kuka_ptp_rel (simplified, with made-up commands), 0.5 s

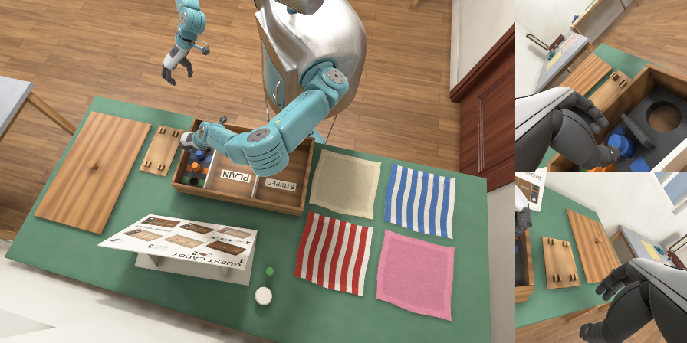R joints 115 43 -104 131 60 -76 88, 455 -130 213, 0 0 -100, 100 9 0, 50, tips 15 15 124, 21 79 126, 4 79 126. L joints -59 146 42 114 50 -26 70, 494 120 107, -1 -1 -100, -80 60 0, 32, tips 15 -23 124, 21 -70 125, 4 -70 126. Torso joints 292. Base. Camera 415 665 1063, -10 -36 -93, -93 36 -4

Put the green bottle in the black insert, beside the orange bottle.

R: PTP_REL {A1 0.07, A2 -0.05, A3 0.05, A4 -0.01, A5 0.10, A6 -0.06, A7 0.00}
R: GRIP(49.6)
L: PTP_REL {A1 7.71, A2 -7.09, A3 -0.66, A4 7.61, A5 5.15, A6 -5.11, A7 -1.56}
L: GRIP(35.2)
